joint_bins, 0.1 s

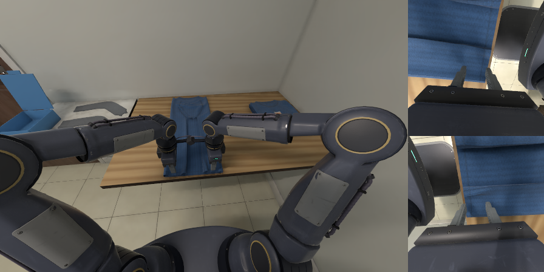R joints -1 25 35 106 -33 69 -40, 389 -82 44, 0 0 -100, 100 0 0, 45. L joints -20 21 8 106 -23 65 -50, 394 88 44, 0 0 -100, -100 0 0, 45. Torso joints 339. Base. Head -6 45. Camera 53 -9 556, 70 -7 -71, -11 -99 0

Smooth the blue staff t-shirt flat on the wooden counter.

128 129 127 129 127 126 129 103 128 129 128 129 127 126 129 104 128 128 128 128 128 128
